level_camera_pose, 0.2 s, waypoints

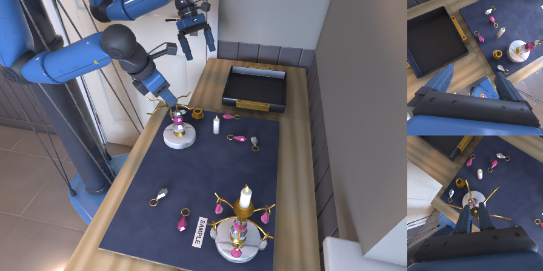R -100 468 621, 39 88 25, 54 0 -84, 20. L -12 471 899, 31 86 -39, -78 0 -62, 94. Base. Camera 668, 0 71 71, 100 0 0
R475617405539588525554500416020 L497618475531586461422500438094 B500500500

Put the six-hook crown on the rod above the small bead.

R477617410541588522547500412000 L497618475531587461421500438094
